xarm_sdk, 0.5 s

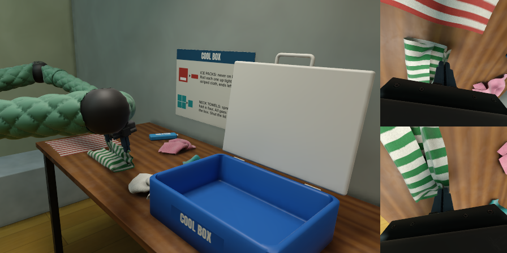R 665 -351 77, 19 -4 -98, 97 -15 19, 2. L 693 -174 77, 20 -3 -98, 97 -15 20, 2. Camera -76 -1317 525, 74 61 -27, 64 -77 3
right.set_servo_cartesian([664.7, -350.7, 77.2, 169.0, 0.5, 80.9])
right.set_gripper_position(15)
left.set_servo_cartesian([693.1, -173.6, 76.7, 168.6, -0.2, 81.2])
left.set_gripper_position(18)

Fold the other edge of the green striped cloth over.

right.set_servo_cartesian([620.0, -343.9, 79.9, 165.5, 0.2, 80.8])
right.set_gripper_position(0)
left.set_servo_cartesian([648.9, -166.0, 79.5, 165.2, -0.3, 81.2])
left.set_gripper_position(0)
